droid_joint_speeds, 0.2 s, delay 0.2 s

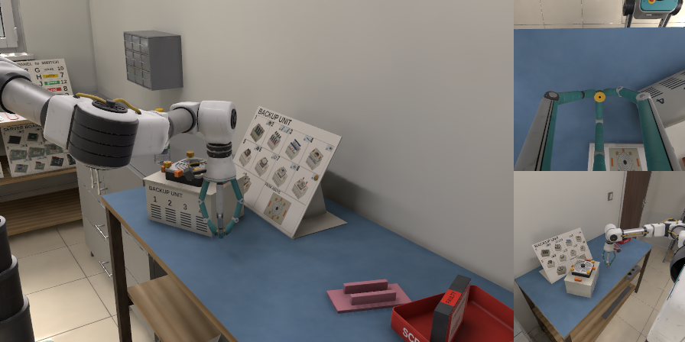R joints 63 67 -77 113 75 -83 -14, 503 -365 884, 0 0 -100, 50 87 0, 15, tips 0 -14 198, 13 7 199, -12 7 199. Torso joints 417. Base. Camera -37 -1368 1463, 51 79 -35, 84 -54 1

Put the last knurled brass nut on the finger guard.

[0.29, -0.13, 0.15, 0.02, 0.25, -0.35, -0.80, 1.00, 0.000, 0.000, 0.000, -0.005, 0.005, 0.000, 0.000, 0.000, 0.000, 0.000, 0.000, 0.000, 0.00]
